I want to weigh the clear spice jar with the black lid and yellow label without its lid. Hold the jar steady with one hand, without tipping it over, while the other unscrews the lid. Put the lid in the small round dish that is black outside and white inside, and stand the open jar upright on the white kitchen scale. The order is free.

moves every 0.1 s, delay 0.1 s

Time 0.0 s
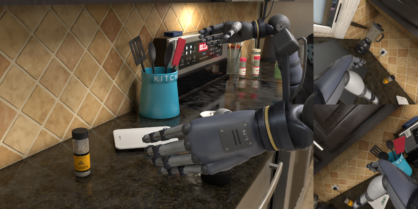C517 R549528534419525447445496583096t515488623i521606624m504606625r487607622l472604602e634592535 L512550374463536586589487544096t515512623i521394624m504394625r487393622l472396602e605590330

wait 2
Li501500500r500511501l500502501
Li502500500m501500500r500542494l502524507
Lm502500500r502564467l506554496
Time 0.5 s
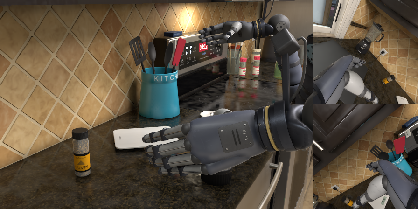C517 R549528534419525447445496583096t515488623i521606624m504606625r487607622l472604602e634592535 L512550374463536586589487544096t515512623i522395624m504394625r487400622l472397603e605590330

Li502500500r503552448l507562468
Lr502525456l504539454
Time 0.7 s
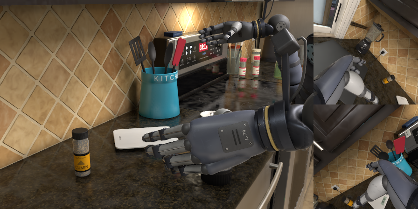C517 R549528534419525447445496583096t515488623i521606624m504606625r487607622l472604602e634592535 L512550374463536586589487544096t515512623i523395624m505394625r488449604l476436606e605590330

Ll502512462
Lr500500495
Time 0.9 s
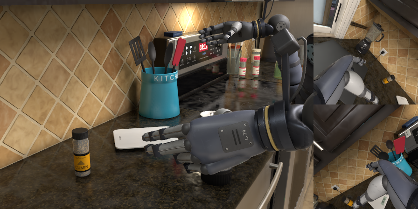C517 R549528534419525447445496583096t515488623i521606624m504606625r487607622l472604602e634592535 L512550374463536586589487544096t515512623i524395624m506394625r490461573l478462570e605590330

Rt500501500i500499500m500499500r500499500 Lr500499495l501499494
R492503496500499500500t500509501i500491501m500491500r500491500l500493504 Ll500500498
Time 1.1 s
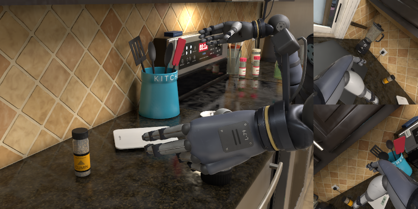C517 R549528534419525447445496583096t515488623i521606624m504606625r487607622l472604602e634592535 L512550374463536586589487544096t515512623i524395624m506394625r490461570l479461561e605590330

R478507490501498499500t500511501i500487501m500488500r500488500l500491505
R465511485502496499500t500508501i500493501m500488500r500488500l501491504
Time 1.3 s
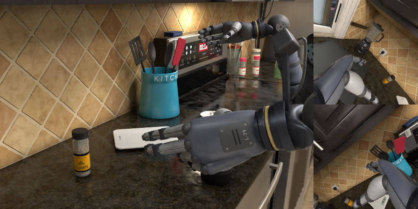C517 R548528533419525447444496583096t515491624i521603625m504604625r487604622l472603603e633592535 L512550374463536586589487544096t515512623i524395624m506394625r490460567l479461560e605590330

R457515481502494499500t500506500i500495500m500495500r500495500l501496502
R454517479502494499500t500502500i500499500m500501500r500497500l500497501
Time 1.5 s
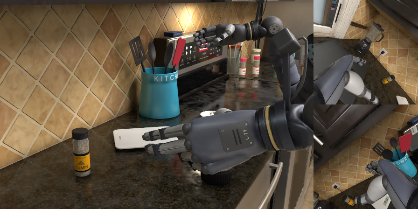C517 R538531529422527444441495580081t515498624i521595626m504594625r488594622l472595607e629591536 L512550374463536586589487544096t515512623i524395624m506394625r490460567l478461560e605590330

R453518479502494499500t500514501i500493500m500498500
R453519479502494499500t500502500i500499500l500499500
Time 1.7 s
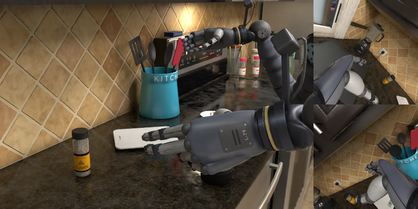C517 R528535524425529441437494577078t515501624i521593626m504595625r488593622l472594607e625590538 L511550374463536586589487544096t515512623i524395624m506394625r490460567l478461560e605590330

R453521479502494498500t500513500i500494500m500495500e478492508
R454522479502494498500t500495499i500501500m500499500l501499501e478492508
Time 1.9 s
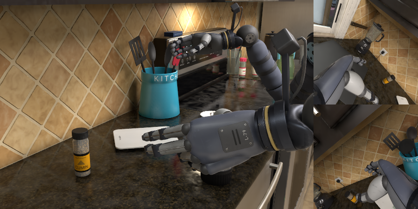C517 R518540519428530438433494574070t515506625i521590626m504592625r488592622l472593607e620588540 L512550374463536586589487544096t515512623i524395624m506394625r490460567l478461560e605590330

R455524479502494499500e476493505
R456526479502494499500i500503500e475496502
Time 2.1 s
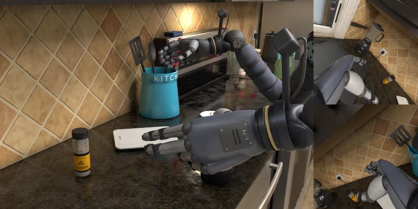C517 R508545514432532435429494571067t515508625i521589626m504591625r488592622l473593608e615586541 L512550374463536586589487544096t515512623i524395624m506394625r490460567l478461560e605590330

R457527480501495499500t500497500l500501500e474497499
R458530480499495499500
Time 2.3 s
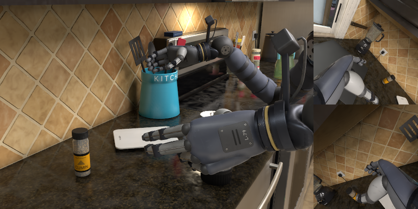C517 R499550510435534432426493567073t515503624i521591626m504591625r488592622l473592608e609586541 L512550374463536586589487544096t515512623i524395624m506394625r490460567l478461560e605590330

R459532480497495500500
R461535481496495501500
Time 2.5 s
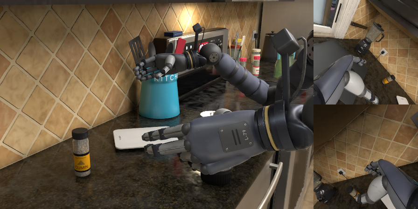C517 R490557505438534429423495564074t515502624i521591626m504591625r488592622l473593608e604586539 L512550374463536586589487544096t515512623i524395624m506394625r490460567l478461560e605590330

R464537482496495501500
R466539482496495500500
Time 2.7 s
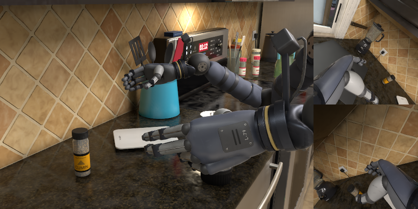C517 R482565501441531426421496561074t515502624i521591626m504591625r488592622l473593608e599588536 L511550374463536586589487544096t515512623i524395624m506394625r490460567l478461560e605590330

R466540481496495500500
R466539480496495501500
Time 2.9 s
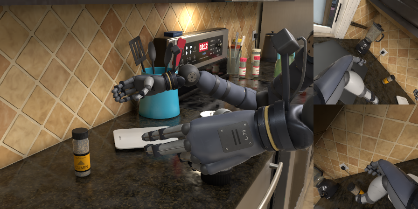C517 R475573497444529422418498558074t515502624i521591626m504591625r488592622l473593608e595589533 L512550374463536586589487544096t515512623i524395624m506394625r490460567l478461560e605590330

R467538479496495501500
R470535480496496500500
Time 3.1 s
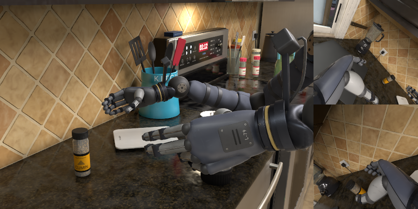C517 R467582492447526419416499554074t515502624i521591626m504591625r488592622l473593608e589588531 L512550374463536586589487544096t515512623i524395624m506394625r490460567l478461560e605590330

R475530481
R481523482499499500500
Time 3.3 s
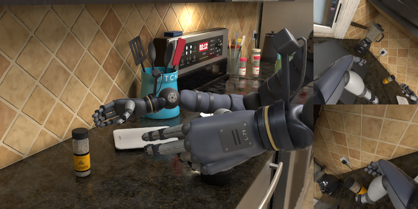C517 R461589487450524417414500552074t515502624i521591626m504591625r488592622l473593608e584588527 L511550374463536586589487544096t515512623i524395624m506394625r490460567l478461560e605590330

R486517484
R491511490
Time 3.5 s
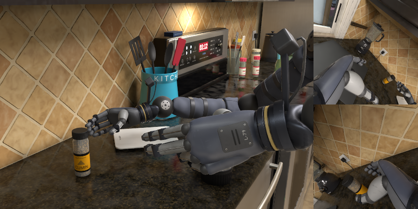C517 R458593484450524417414500551074t515502624i521591626m504591625r488592622l473593608e582588525 L511550374463536586589487544096t515512623i524395624m506394625r490460567l478461560e605590330

hold
hold
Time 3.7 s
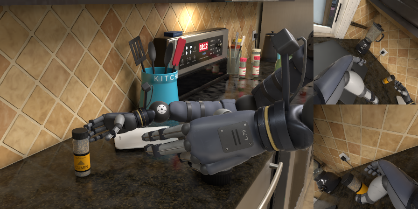C517 R456595482450524417414500551074t515502624i521591626m504591625r488592622l473593608e580589523 L511550374463536586589487544096t515512623i524395624m506394625r490460567l478461560e605590330

hold
R499500498t500501500m500499500r500499500l500499500
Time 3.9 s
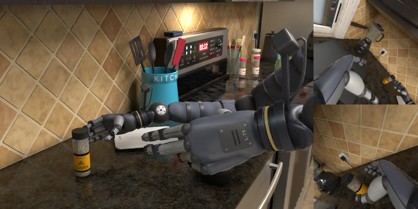C517 R456595482450524417414500551074t515502624i521591626m504591625r488592622l473593608e580589523 L511550374463536586589487544096t515512623i524395624m506394625r490460567l478461560e605590330

R493504488t500505500i500496500m500495500r500495500l500495501
R486507477500501500500l500495501
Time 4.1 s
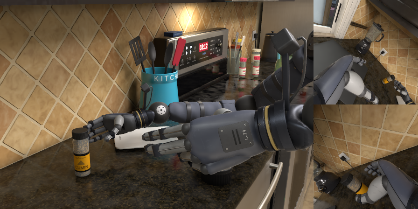C517 R456596481450524417414500551073t515503624i521591626m504591625r488592622l473591609e579589521 L512550374463536586589487544096t515512623i524395624m506394625r490460567l478461560e605590330

R483508473t500505500i500496500m500495500r500495500l499497500
R485507475t500505500i500496500m500495500r500495500l499500499
